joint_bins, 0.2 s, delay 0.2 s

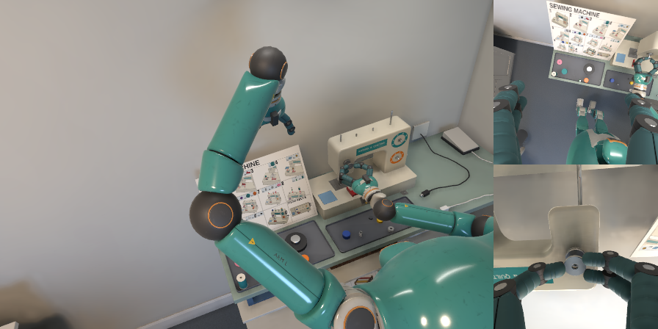R joints 40 29 -44 102 -43 -59 -11, 620 -127 199, 100 -4 1, 4 100 0, 20, tips 0 -21 129, 12 15 130, -12 16 131. L joints 150 70 -91 83 -62 110 -36, 423 230 601, 27 6 -96, 14 -99 -2, 126, tips 0 75 145, 12 -74 147, -12 -74 147. Torso joints 473. Base. Camera -246 401 1136, 75 -13 -65, -30 -94 -17

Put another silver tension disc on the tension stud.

129 128 129 125 128 130 129 10 128 128 128 128 128 128 128 127 128 128 128 128 128 128 128 128 255 128 128 128 128 128 128 128 128 128 128 128 128 128
